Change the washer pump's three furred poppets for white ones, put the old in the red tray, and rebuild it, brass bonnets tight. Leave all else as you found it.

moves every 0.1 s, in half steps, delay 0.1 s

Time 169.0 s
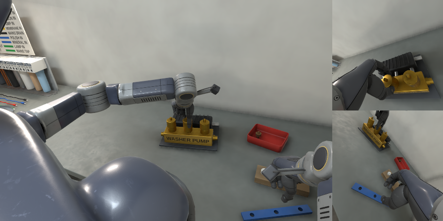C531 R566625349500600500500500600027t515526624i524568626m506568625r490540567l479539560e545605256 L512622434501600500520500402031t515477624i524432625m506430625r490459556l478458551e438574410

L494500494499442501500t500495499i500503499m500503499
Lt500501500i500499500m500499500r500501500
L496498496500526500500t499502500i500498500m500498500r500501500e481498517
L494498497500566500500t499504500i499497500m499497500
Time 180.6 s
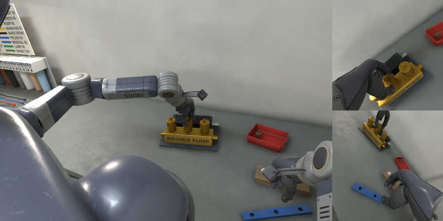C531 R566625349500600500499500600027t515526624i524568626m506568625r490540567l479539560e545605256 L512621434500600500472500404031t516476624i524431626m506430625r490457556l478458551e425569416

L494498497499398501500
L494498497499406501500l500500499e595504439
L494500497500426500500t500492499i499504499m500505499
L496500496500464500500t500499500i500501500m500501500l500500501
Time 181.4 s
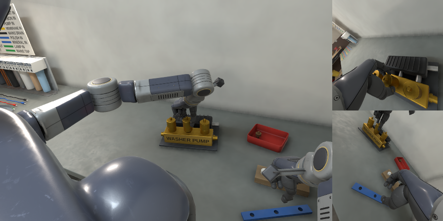C531 R566625349500600500500500600027t515526624i524568626m506568625r490540567l479539560e545605256 L512621434500600500545500411035t517478625i524428625m506428625r490457556l478458552e445570406

L496498499500604500500t499495500i500504500m500505500r500503510l501503508e401496549
L499498499500608500500t499488498i499506499m500506499r500502508l501502507
L499498499500600500500t499496500i500503500m500503500r500501506l500501505e409506529
L497498497500562497500t500494499i499503499m500503499
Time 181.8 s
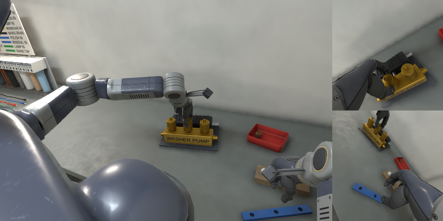C531 R566625349500600500500500600027t515526624i524568626m506568625r490540567l479539560e545606256 L511621434499600500469500405033t515476624i524429625m506429625r490460564l479461558e424569416

L499498499500514497500t502485496i499508498m500508497r500500498l500500498
L499498499499458499500t503476493i499512497m500512496
L499498499499412501500r500500497l501499497e582490476
L499498499500394500500i498512497r500500497l501499498
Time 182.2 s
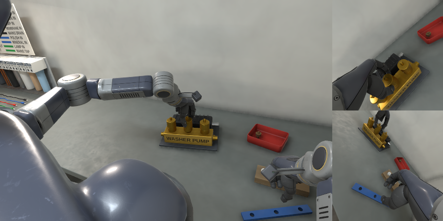C531 R566625349500600500500500600027t515526624i524568626m506568625r490540567l479539560e545606256 L511621434500600500457500410030t516475624i524429625m506430625r490460564l478461557e420569418

L499498499501392501500t502479494r500500497l501499498
L497498500500398500500t501480494i498511498m500510497r500500497l500500498e599502446
L497498500500406500500t501481495i499510498m500509497r500500497l500500498
L496494499501432501500t501482495l500500498
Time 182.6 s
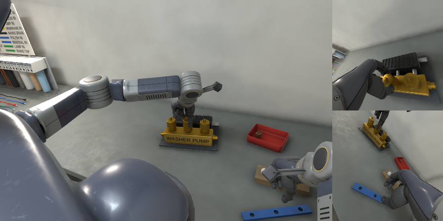C531 R566625348500600500500500600027t515526624i524568626m506568625r490540567l479539560e545605256 L512621434500600499533499406030t515475624i524430625m506430625r490460560l479460554e441569408

L494488497501468501500t502483495i499509498m500508497r500499498l500499498
L496486499t501484496m500508498l500499498
L496490499t501485496i499508498m500507498r500499498
Lt501486496r499499499l500499499
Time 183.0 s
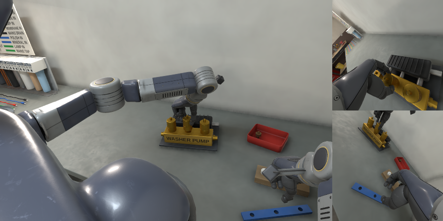C531 R566625349500600500500500600027t515526624i524568626m506568625r490540566l479539560e545605256 L512620434500600500561500421030t515475624i524430625m506430625r490459557l478459552e450569401

Lr499499499
Lt501486497i498507499r499498499
L496484499t501485497i498508499
L496464499t502484496i499508498m500508497
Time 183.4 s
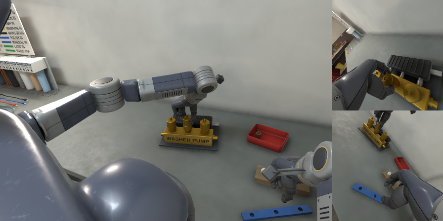C531 R566625349500600500500500600027t515526624i524568626m506568625r490540567l479539560e545605256 L512619434500600500561500421031t515475624i524430625m506430625r490458556l478458551e450568401

L496446499
L496440499t501486497m500507498
R490496510500502500500 L477446503500508500500t501487497i499507499m500506499e479468516
R478490529500506500500 L448464508500520500500
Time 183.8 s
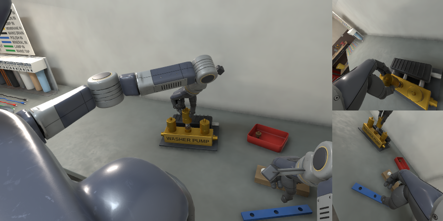C531 R566625349500600500500500600027t515526624i524568626m506568625r490540567l479539560e545605256 L511609434500600500561500421030t516475624i524430625m506430625r489457556l478458551e450564401

R463484550500510500500 L421480513500530500500m500506498
R452480570500512500500e531482552 L407490516499534499500t501488497i499506498e384480560
R444480582501514499500e537476566 L401496516500536500500t500489498m500505498e377474551
R442480583501514499500 L401498513500536500500t500490498i499505499e375484535
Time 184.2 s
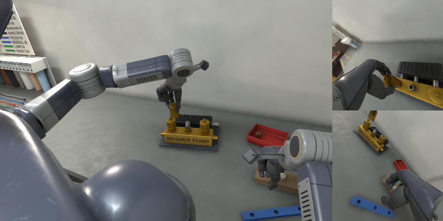C531 R559622359499600500506500600027t515526624i524568626m506568625r490540567l479539560e550603264 L497604437500600500543500410031t516475624i524430625m506430625r489457556l478458551e430559414

R444478582500512500500 L404498510499536501500t500488497i499506499e376494522
R444478582500512500500 L404498513499534501500t501487497m500506498e373498511
R442478583500514500500 L403498515500534500500e370504500
R442478583501514499500 L401496516500536500500e368510487
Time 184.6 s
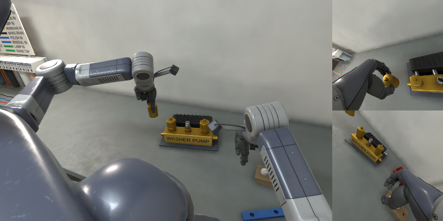C531 R547618378500600500516500599027t515526624i524568626m506568625r490540567l479539560e557597282 L475605440500600500517500401031t516476624i524430625m506430625r489457556l478458551e401557420

R442478583501512499500 L401498516500534500500e372514474
R444478582501512501500 L403498515500534500500e375528463
R445478580501512501500 L413496513500534500500e387532456
R444478582501512499500 L428498511500534500500e404526452
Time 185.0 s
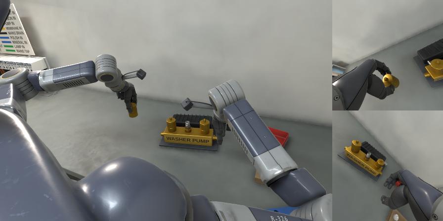C531 R534613398500600500526501597027t515526624i524568626m506568625r490540567l479539560e558590305 L454605444500600500490500401031t516476624i524430625m506430625r489457556l478458551e372561414

R445482583501514499500 L449498507500530500500e436516460
R447488582500514500500 L475496501500516500500
R447492582501512501500 L493496499
R445496583503512500500
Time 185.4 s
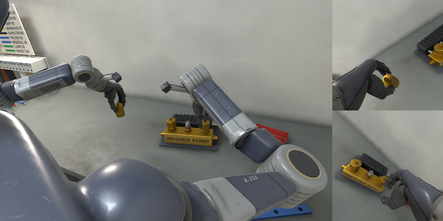C531 R522609417500600499536501593027t515526624i524568626m506568625r490540567l479539560e551584328 L442605446500600500470500405031t516476624i524430625m506430625r489457556l478458551e357565406

R451506572501512499500e442478569
R467524546501512499500
R483534523501510499500
R496524504
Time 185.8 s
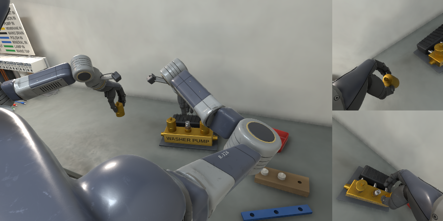C531 R512611433500600499544500590027t515526624i524568626m506568625r490540567l479539560e539580343 L442604447500600500470500405031t516476624i524430625m506430625r489457556l478458551e356564406

R501506499
R503500497501500501500
hold
hold
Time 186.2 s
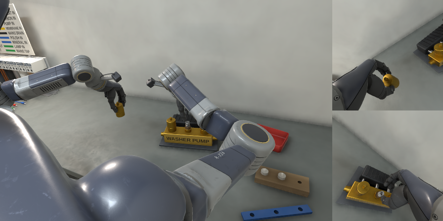C531 R511615434500600500546500589027t515526624i524568626m506568625r490540566l479539560e538581344 L442604446500600500470500405031t516476624i524430625m506430625r489457556l478458551e357564406

hold
hold
R503498494 L501498496
R504498493 L503498494
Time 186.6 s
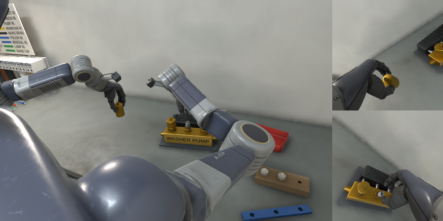C531 R511615434500600500546500589027t515526624i524568626m506568625r490540567l479539560e538581344 L442604446500600500470500405031t516476624i524430625m506430625r489457556l478458551e356564406

L503496494
hold
hold
R500514497i500499500
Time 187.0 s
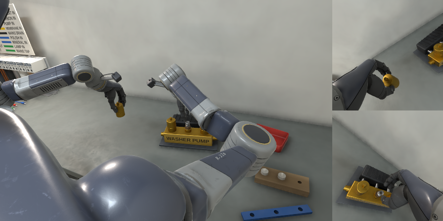C531 R512615434500600500546500589027t515526624i524568626m506568625r490540567l479539560e538582343 L442604446500600500470500405031t516476624i524430625m506430625r489457556l478458551e357564406

R501530496t500504500i500495500m500496500
R504536496t500505500i500494500m500495500
R503532497i500494500m500495500
R501520496t500504500i500493500m500495500
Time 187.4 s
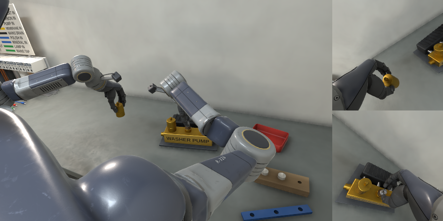C531 R512621434500600500546500589018t515530624i524563626m506564625r490540567l479539560e538585342 L442604446500600500470500405031t516476624i524430625m506430625r489457556l478458551e357564406

Rt500504500i500494500m500495500 L501498496
Rt500504500i500493499m500495500
Rt500499500i500499499m500495500
Rt500503499i499497499m500499499r500500499
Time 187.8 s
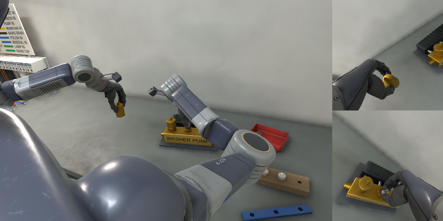C531 R512623434500600500546500589011t515532625i524557626m506559626r490540567l479539560e538586342 L442605446500600500470500405031t516476624i524430625m506430625r489457556l478458551e357564406

Rt501509497i499496498m500498498r500500498l500500499
R500494497t501511497i499495499r500500497l501500497
R500472497t501509498m500497499r500500497e502478507
R504448496r500500497l501501497 L500496497
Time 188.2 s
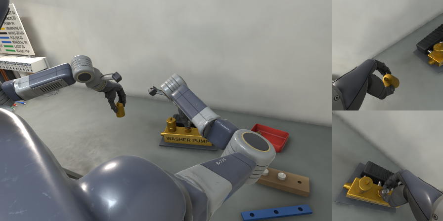C531 R512622434500600500546500589009t515533624i524557626m506559625r490540564l479539558e538586342 L442605446500600500470500405031t516476624i524430625m506430625r489457556l478458551e357564406

R518438481i499494498r500500497
R535442467m500496498r500500497l500500498
R558462448500506500500r500500497l500500498
R575486433500512500500t501509497l500500498e548504444
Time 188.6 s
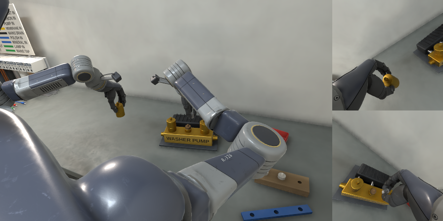C531 R517610429500600500547500588009t515533624i524556626m506558625r490540560l479540555e542580340 L442605446500600500470500405031t516476624i524430625m506430625r489457556l478458551e357564406

R581498428500512500500t501510497r500501497l500501498e550514431
R582502426500512500500l500501498e544516428
R581506428500514500500e538516428
R578514428499514501500r499501499l500501499e531520427
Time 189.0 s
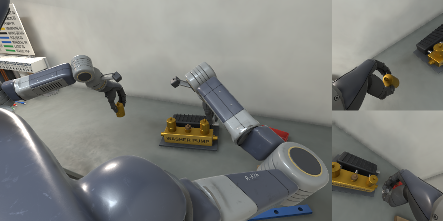C531 R535609413500600501555499583009t515533624i524556626m507558625r491541557l479541552e553583325 L443604446500600500470500405031t516476624i524430625m506430625r489457556l478458551e357564406

R576520429499512501500e525524425
R578524431500512500500e518526426
R578526431499512499500i498494498r500501499e514526425
R578526431499512499500e508524425
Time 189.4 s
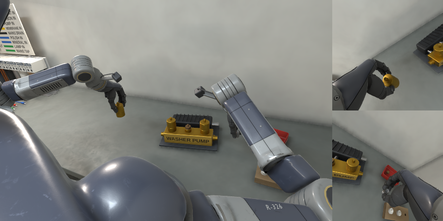C531 R553614398500600500563500577009t515533624i524556626m507558625r490542557l478542551e559588308 L442604446500600500470500405031t516476624i524430625m506430625r489457556l478458551e357564406

R578526431500514500500e504522424
R578526431500514500500e499522429
R576526429499512499500t501510497m499496498r500501500e494522431
R571528435500512500500t501511497e490520438
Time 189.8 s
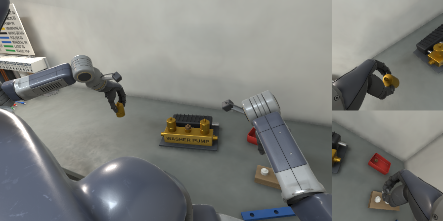C531 R570620382500600500571500571009t515533624i524557626m506558625r490542556l478542551e559594291 L443604446500600500470500405031t516476624i524430625m506430625r489457556l478458551e357564406

R551538452500508500500
R529544473i499493498
R511528488
R503510497
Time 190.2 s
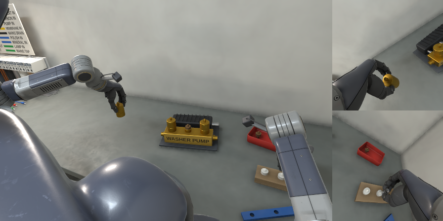C531 R580629373500600500574500567009t515534624i524557626m506558625r490543556l478542551e556599280 L443604446500600500470500405031t516476624i524430625m506430625r489457556l478458551e357564406

R499502499
hold
hold
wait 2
R497498500
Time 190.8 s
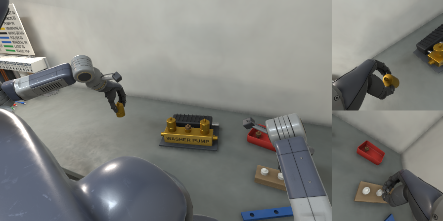C531 R580630373500600500574500567009t515534624i524556626m506558625r490543556l478542551e556600279 L443604446500600500470500405031t516476624i524430625m506430625r489457556l478458551e357564406

hold
hold
hold
R497512503
R496526507
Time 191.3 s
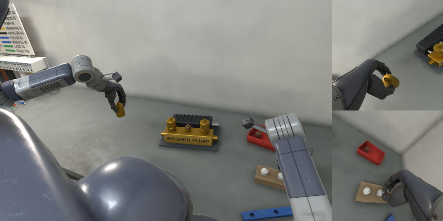C531 R580630374500600500574500567009t515534624i524556626m506558625r490543556l478542551e556600280 L443604446500600500470500405031t516476624i524430625m506430625r489457556l478458551e357564406

R497528506
R500522500t500508498i499495498m500497499
R498512496t500503499i500498499m500499499
Rt500499500i500501500m500501500
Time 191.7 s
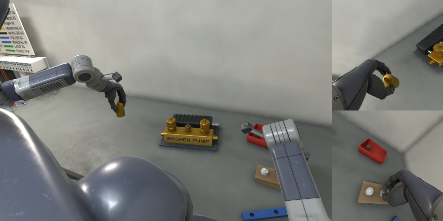C531 R580635375500600500574500567009t515533624i524556626m506558625r490543556l478542551e555603280 L443604446500600500470500405031t516476624i524430625m506430625r489457556l478458551e357564406

R499500499500498500500t500498500i500502500m500502500
Rt501497500i500504500m500503500
Rt501496500i500505500m500504500
Rt500495500i499509500m500505500r500498503l500499501
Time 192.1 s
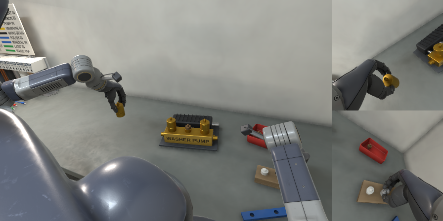C531 R580636375500600500573500568014t515531624i524559626m506561625r490543556l478542551e554603280 L443604446500600500470500405031t516476624i524430625m506430625r489457556l478458551e357564406

Rt500498500i499506499r500497504l500498505
Rr500498507l500499504
R500494497m501501500
R500474497r500500504l501500502e510482501
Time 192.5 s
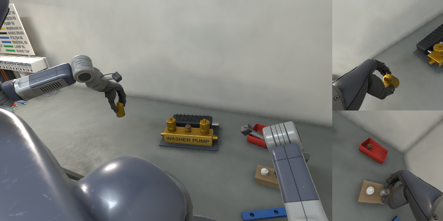C531 R580636375500600500573500568024t515527624i523566625m506565625r490540561l478540555e554603280 L443604446500600500470500405031t516476624i524430625m506430625r489457556l478458551e357564406

R497452500e516472507
R486440509500496500500r500500502l500500502e517470517
R471438522500490500500t500497500i500503500m500503500l500500502e518468528
R448452539500488500500e514474544
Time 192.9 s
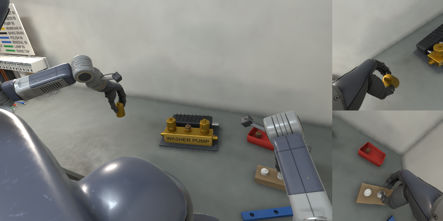C531 R579627376500600500573500569024t515527624i523567625m507566625r490540565l479540557e557598282 L443604446500600500470500405031t516476624i524430625m506430625r489457556l478458551e357564406

R433466555500490500500e510478559
R426472562500490500500l500499501e506480569
R423474562500488500500e501480571
R423474560500488500500e497478572
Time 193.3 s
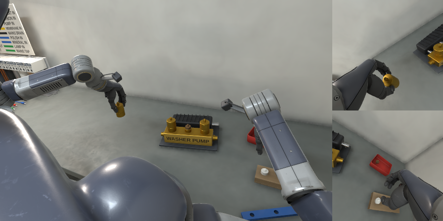C531 R566618388500600500566500575029t515525624i523569625m507569625r490540566l478539559e560592293 L443604446500600500470500405031t516476624i524430625m506430625r489457556l478458551e357564406

R425474561501490501500e493476574
R425474561501490501500e489476575
R425474561500488500500e483476575
R425476561500488500500e476478577
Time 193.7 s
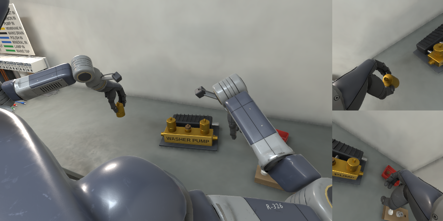C531 R549613402500600500560500580029t515525624i523570625m507569625r490540566l478539560e558587310 L443605446500600500470500405031t516476624i524430625m506430625r489457556l478458551e357564406

R425482561501490499500e470482574
R425490561501490499500e466484570
R423494562501488501500e460484570
R423496562501488501500e456488566
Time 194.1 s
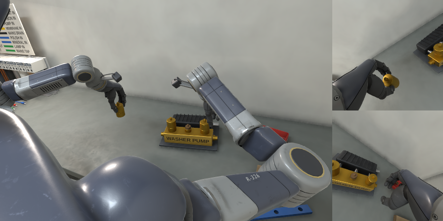C531 R532609416500600500553500585029t515525624i523570625m507569625r490540566l478539560e552582327 L442604446500600500470500405031t516476624i524430625m506430625r489457556l478458551e357564406

R426500560500490500500e450486566
R435516554e452496553
R447538544503498500500e457508542
R469556523
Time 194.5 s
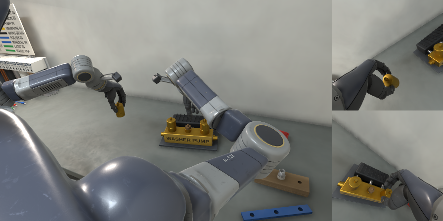C531 R516611430500600499547501588029t515525624i523570625m507569625r490540566l478539560e542580341 L442604446500600500470500405031t516476624i524430625m506430625r489457556l478458551e357564406

R490566504t500504500i500497500m500496500
R501558496t500505500i500496500
R503544494t500505500m500496500
R501522496500500500500t500504500i500496500m500495500
